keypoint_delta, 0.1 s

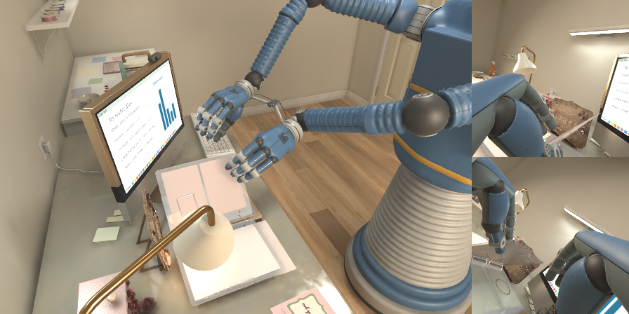R -105 621 1070, -53 73 -43, -29 -63 -72, 60, tips 27 32 198, 37 118 200, 7 118 200, -22 119 194. L -23 638 887, -81 57 -14, 13 41 90, 34, tips 26 -43 199, 37 -102 199, 7 -103 199, -22 -103 194. Camera 815, -2 56 83, 100 3 0

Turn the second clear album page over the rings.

R529486518503503503500498496t499500500i500500500m500500501r500500500 L514471444494487524504518524t500496499i500500500m500500500r500500500
